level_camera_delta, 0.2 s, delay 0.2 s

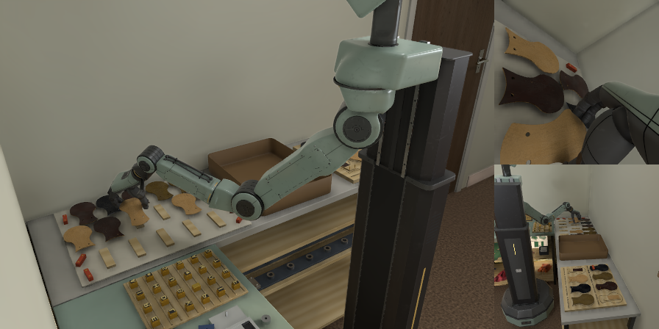R -427 808 1295, 4 94 35, -98 -3 21, 83, tips 19 5 149, 31 107 150, 8 107 150, -13 49 77. Base. Camera 879, -1 45 89, 100 2 0

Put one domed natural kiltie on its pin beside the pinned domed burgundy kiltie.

R538427541500499495498t500501500i500499500m500500500r500500501 B500500500
